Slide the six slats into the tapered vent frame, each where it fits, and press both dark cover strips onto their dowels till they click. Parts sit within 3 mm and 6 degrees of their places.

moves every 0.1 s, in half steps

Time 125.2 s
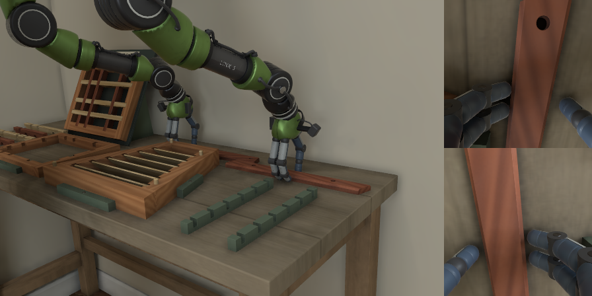C515 R536583495500600499435499424049t500452646i512518646m488518646e465484437 L469583569500600499565501576048t500550646i512485647m488485647e389491516

L565498467m500501500
Rm500501501 L566498466
Ri500501501 L562498461500502500500m500502499
L558498456500504500500m500503499
L555498453500506500500m500503499
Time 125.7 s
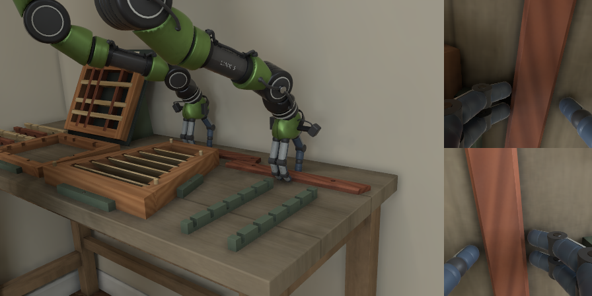C515 R537583495500600499435499424049t500452646i512518647m488518647e465485437 L481583562499600499566501575048t500550646i512485647m488486646e397489518

L551498455500506500500
Ri500499500 L545500461500506500500
Rm500499500 L531504470m500501500
L519508484m500499500
L506508492
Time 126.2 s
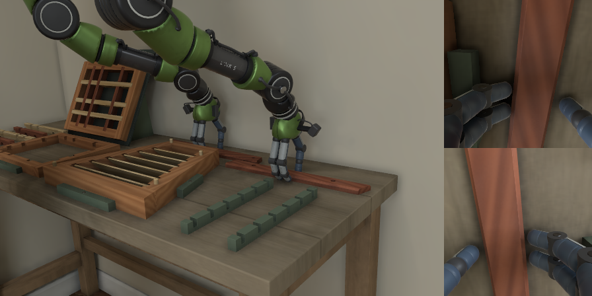C515 R537583495499600499435499424049t500452646i512518647m488518647e465484437 L488583556499600499568501573047t500550646i512485647m488486646e404488518

Lm500498500
R497506498 Lm500498501
Lm500497501
Li500500501
Lm500497502
Rt500504500i500496500m500496500 Lt500496500i500503500m500503500
Rt500505500i500495500m500495500 Lt500495500i500505500m500504500
Lm500505500
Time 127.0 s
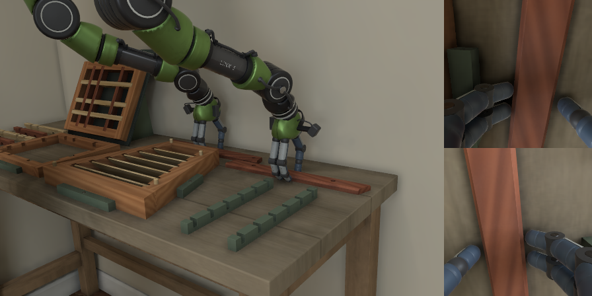C515 R536583495500600499435499424044t500454645i512515646m488515646e465484437 L488583556499600499568501573043t500548645i512488646m488487646e404487518

Rt500505500i500495500m500495500 Lt500495500i500505500
Rt500505500i500495500m500495500 Lt500495500i500505500m500505500
Rt500505500 Lt500495500i500505500m500505500
Rt500505500i500495500m500495500 Lt500499500i500501500m500502500
Rt500503500i500498499m500498499 Lt500495500i500503499m500503499
Rt500508499i500495498m500495498 Lt500489499i500507497m500506497
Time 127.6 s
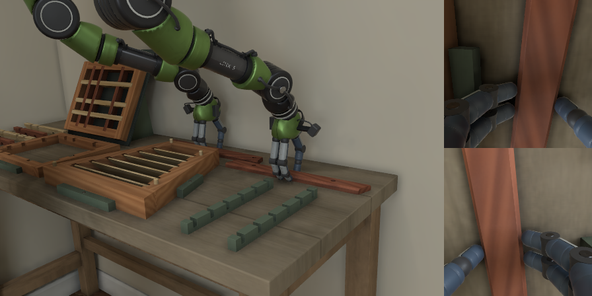C515 R536583495500600499435499424037t500457646i512512647m488512647e465484437 L488583556499600499568501573038t500545645i512490647m488490647e404487518

Rt500513498i500491496m500491496 Lt500485499i500510496m500509496
Rt500514498i500490496m500490496 Lm500509496
Rt500514498i500489496m500489496 Lt500485499i500511496m500510496
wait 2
R497504498 L497504500
R497502498 L497502500
R497500498 L497500500
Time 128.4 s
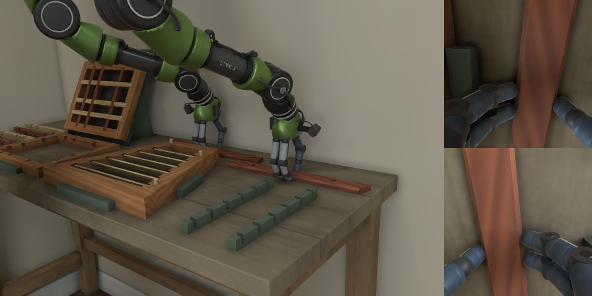C515 R537583495500600499435499424035t500459645i512511646m488511646e465485437 L488583556499600499568501573035t500543645i512491646m488491646e404487518

hold
R497498498 L496498499
R497496498 L496496499
R497494498 L496494499
R497490498 L497490500
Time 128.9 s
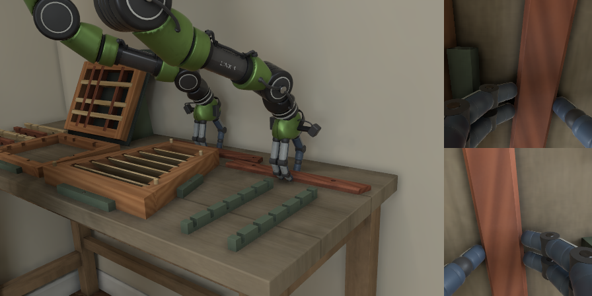C515 R536583495499600499435499424035t500459645i512511646m488511646e464485437 L488583556499600499568501573035t500543645i512491647m488491646e403488518

R497482498 L497482500
R498474499 L497474500
R497456500 L497460498
R497438500500498500500 L497444498
R490416497500492500500 L493420495500496500500
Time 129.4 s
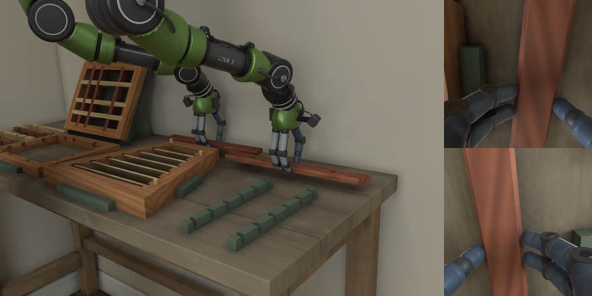C515 R536576495500600499436499423035t500459645i512511646m488511646e461486435 L488576556499600499568501573035t500543645i512491647m488491646e401489517

R479402495500482500500 L484406488500488500500
R461416492500464500500 L461418472500472500500
R444442490500446500500 L439440454500454500500
R433472487500434500500 L422468445500442500500
R429488486500428500500 L415484440500434500500
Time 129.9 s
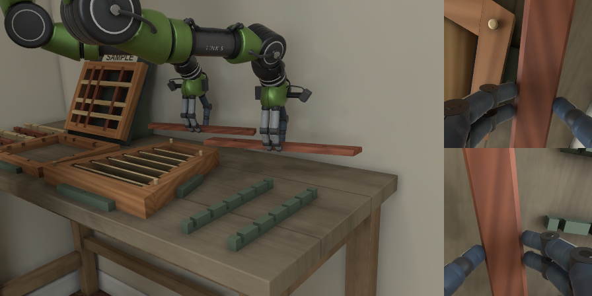C515 R528564493500600499460499408035t500459645i512511646m488511646e453490428 L479564549500600499549501587035t500543645i512491647m488491646e390491512

R427496485500426500500 L413494439500432500500
R428498488502426501500 L413500439500430500500
R426500487500426503500 L413502439502430501500
R426500487502426501500 L412502438502430501500
R424500486500426500500 L410502437502432501500
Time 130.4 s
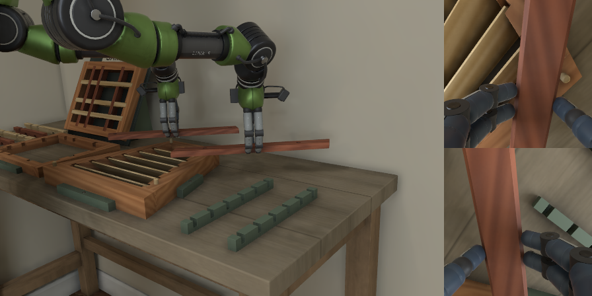C515 R514564490501600499508499400035t500459645i512511646m488511646e447491424 L463564538501600499505501600035t500543645i512491647m488491646e378493508

R426500487500426500500 L410502437500432500500
R424500486499426502500 L412500438499432502500
R426500487500426503500 L413502439499432502500
R426500487500426503500 L420502443499438502500
R427500485500426503500 L428502449499444502500
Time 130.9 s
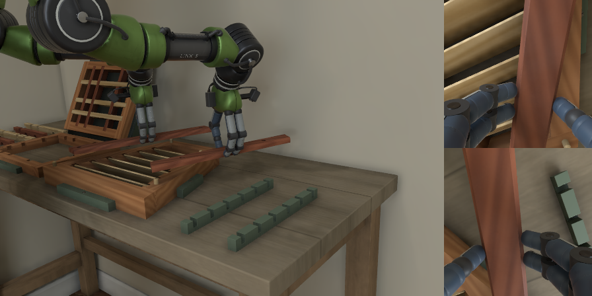C515 R500564488501600499554498416035t500459645i512511646m488511646e442492421 L447564526501600500462501592035t500543645i512491647m488491646e369492508

R427498485500428500500 L443500460499456502500
R427500485500428500500 L456500469499466502500
R432500486500432500500 L472500480
R439500489499440502500
R451500490499452502500
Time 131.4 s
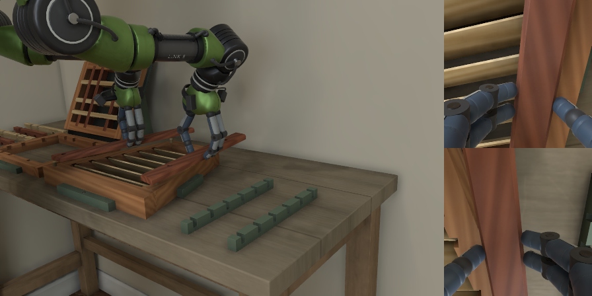C515 R487564485502600500586498448035t500459645i512511646m488511646e439492419 L440564521501600500446501584035t500543645i512491647m488491646e364492508

R461500492499464502500
R475500494499478502500
hold
R494498498
hold
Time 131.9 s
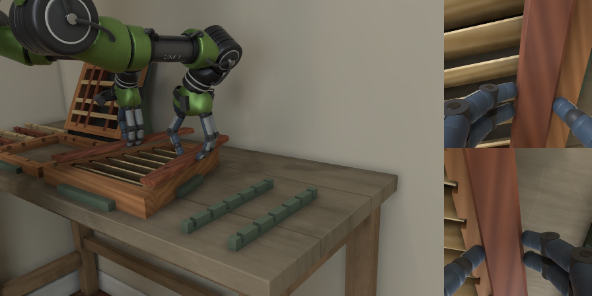C515 R484564484501600499592498460035t500459645i512511646m488511646e438492419 L440565521501600499446501584035t500543645i512491647m488491646e364492508

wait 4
R500496497
Lt500486498i500512494
hold
hold
R487500508 L484500508499498502500
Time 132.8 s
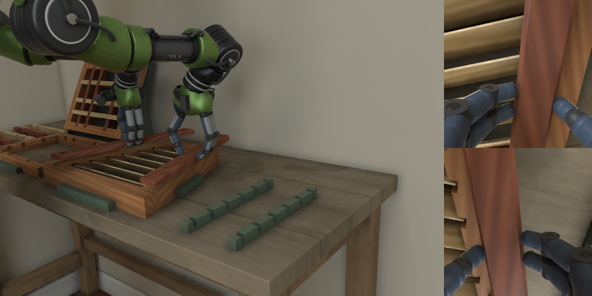C515 R484564484501600499591499460035t500459645i512511646m488511646e438492419 L440565521501600499446501584035t500543645i512491646m488491646e364492508

R478504517503498500500 L472502519
R467508526 L459508530
R462512529 L453510535
R466512527 L458512532
R471512521 L465512525
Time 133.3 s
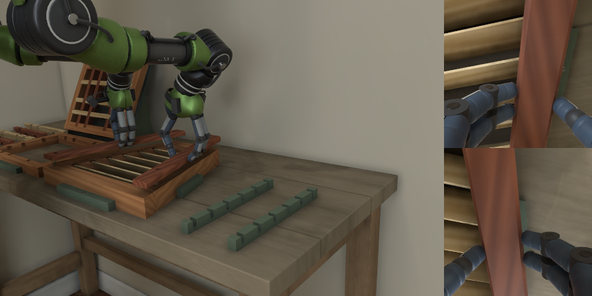C515 R478566489502600500592499460035t500459645i512511646m488511646e437493419 L433566527500600498445501583035t500543645i512491646m488491646e359491507

R482510515 L480512515
R491510506 L490510507
R496510502 L495510504
R498510499 L497510500
R497512498 L498512499
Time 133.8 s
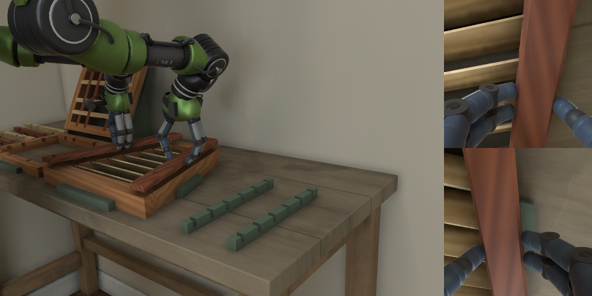C515 R477569490501600500592499460035t500459645i512511646m488511646e438492419 L431569528500600499445501583035t500543645i512491646m488491646e358491506

R498514499 L498514499
R498516499 L498516499
R498516499 L498518499
R498512499 L500516500
hold
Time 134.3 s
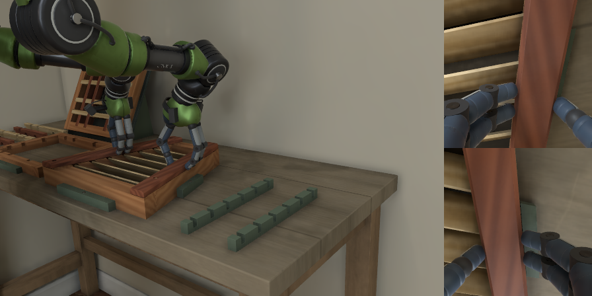C515 R477572490501600500592499460035t500459645i512511646m488511646e438492420 L431572528500600499445501583035t500543645i512491646m488491646e359491506

hold
hold
R498504499t500517497i500486494m500486494 L500506500t500482498i500514494m500512495
R498508499t500529493i500478489m500478489 L500510500t500470493i500522489m500521490
R498514499t500538488i500472485m500473485 L500514500t500461489i500527485m500526486
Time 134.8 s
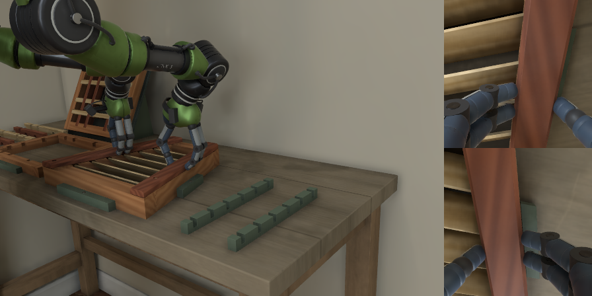C515 R476572490501600500592499460034t500460645i512511646m488511646e438492420 L431572528500600499445501583034t500543645i512492646m488491646e359491506

R498518499m500472485 L498518499i500528484
R500522497t500538488i500472485 L500522500t500461488m500527485
R500524497 L500526500
R500526497i500472486 L500526500497500500500i500527485
R500522497 L500522500
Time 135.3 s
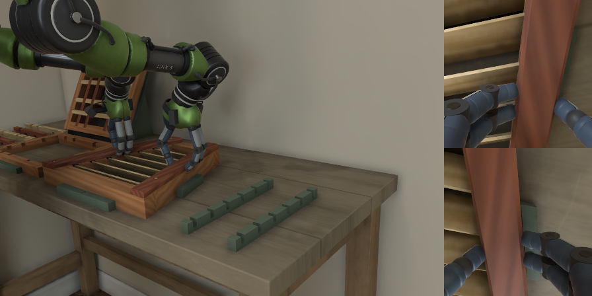C515 R477572491501600501592499460033t500460644i512511646m488511645e439492421 L431573528500600500445500583033t500543644i512493645m488493645e359491506

R500514497 L500514500
R500504497 L499504502
R500498497 L499498502
R498494499 L499492502
R498492499
